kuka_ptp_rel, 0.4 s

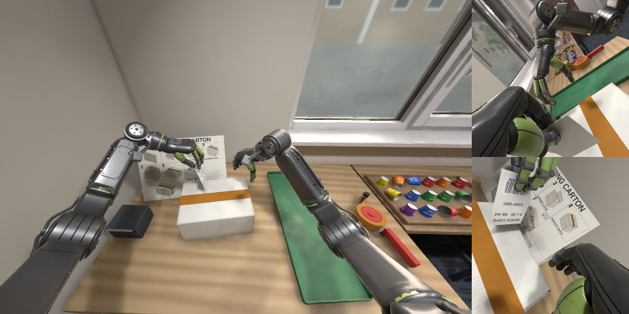R joints 49 16 -30 94 41 -89 2, 563 -77 227, 3 2 -100, 80 59 3, 80, tips 15 2 124, 21 95 125, 4 98 125, -13 97 121, -27 100 105. L joints 61 23 -30 65 96 -87 -60, 572 103 271, 2 -38 -93, -6 92 -38, 0, tips 16 -42 124, 21 -52 125, 5 -53 125, -12 -50 120, -27 -50 110. Torso joints 462. Base. Head -5 38. Camera 111 -7 664, 79 -6 -62, -8 -100 0

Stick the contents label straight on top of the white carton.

R: PTP_REL {A1 -0.25, A2 -0.65, A3 -0.57, A4 -0.27, A5 -0.73, A6 0.49, A7 0.35}
R: GRIP(63.0)
R: SET_thumb({thumb_x 0.0, thumb_y 7.3, thumb_z 0.1})
R: SET_index({index_x -0.1, index_y -6.3, index_z 0.3})
R: SET_middle({middle_x 0.1, middle_y -6.3, middle_z 0.0})
R: SET_ring({ring_x 0.1, ring_y -7.6, ring_z 0.0})
R: SET_little({little_x -0.1, little_y -15.7, little_z 4.0})
